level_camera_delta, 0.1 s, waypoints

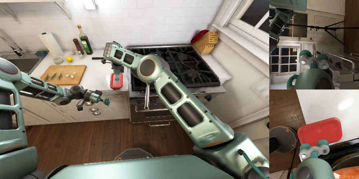R -129 518 516, -13 99 6, -6 -7 100, 40. L -153 500 288, 95 17 -27, -12 97 20, 40. Camera 1553, 0 79 61, 100 0 0

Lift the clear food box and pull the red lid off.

R496547504500499500500 L509494474476505480500
